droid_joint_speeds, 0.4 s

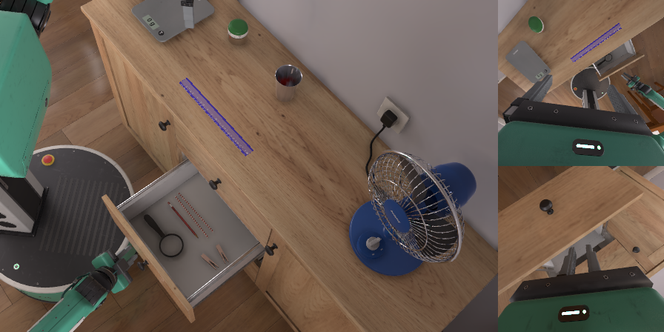R joints 43 70 -101 119 -122 4 -162, 357 -205 247, 27 72 -64, -62 64 45, 21. L joints 146 41 -118 97 131 -98 49, 506 230 839, 0 0 -100, 0 -100 0, 110. Torso joints 507. Camera 654 -589 1714, 2 44 -90, 99 9 6

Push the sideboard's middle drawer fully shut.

[0.20, -0.36, -0.62, -0.59, -0.52, -0.63, 0.59, 0.82, 0.00, 0.00, 0.00, 0.01, 0.00, 0.00, 0.00, 0.00, 0.001]
